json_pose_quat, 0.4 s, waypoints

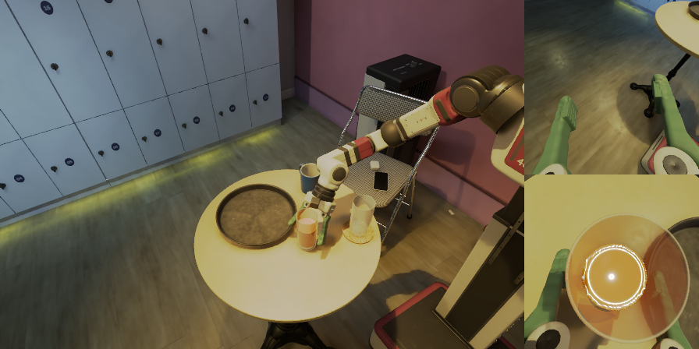R 438 -357 846, 60 19 -78, 30 -95 0, 100. L 480 296 919, 61 -62 -50, -56 -78 28, 100. Camera 785 139 1620, -31 -69 -66, -88 47 -8
{"right": {"position": [0.438, -0.357, 0.846], "rotation": [0.051, -0.932, -0.142, -0.329], "gripper": 0.100}, "left": {"position": [0.480, 0.296, 0.919], "rotation": [0.269, 0.842, -0.199, 0.424], "gripper": 0.100}}

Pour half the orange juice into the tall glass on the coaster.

{"right": {"gripper": 0.060}}
